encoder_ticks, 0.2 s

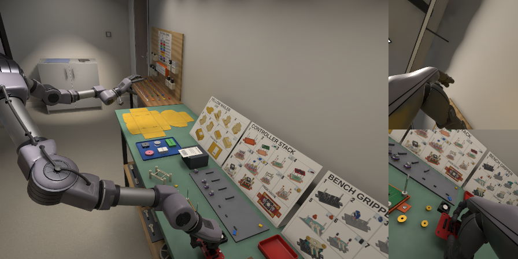R joints -9 59 64 59 -31 11, 367 -754 49, 2 -1 -100, 87 -49 2, 17, tips 15 24 108, 23 68 110, 5 44 66, -12 41 59, -27 39 54. L joints 43 8 44 159 -29 -166, 817 217 288, 97 4 -23, -23 26 -94, 96, tips 15 12 123, 26 -105 124, 5 -106 125, -16 -106 122, -40 -102 103. Torso joints 538. Base. Camera -76 -1029 727, 69 57 -44, 66 -75 7
1941,2720,2778,2717,1699,2168,17,15,24,108,23,68,110,5,44,66,-12,41,59,-27,39,54,2538,2142,2547,3852,1721,154,96,15,12,123,26,-105,124,5,-106,125,-16,-106,122,-40,-102,103,538,0,0,2048

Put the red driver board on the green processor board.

1840,2778,2929,2605,1691,2400,2,16,28,107,23,62,107,5,44,66,-12,42,58,-27,40,52,2538,2142,2547,3853,1721,153,96,15,12,123,26,-105,124,5,-106,125,-16,-106,122,-40,-102,103,538,0,0,2048
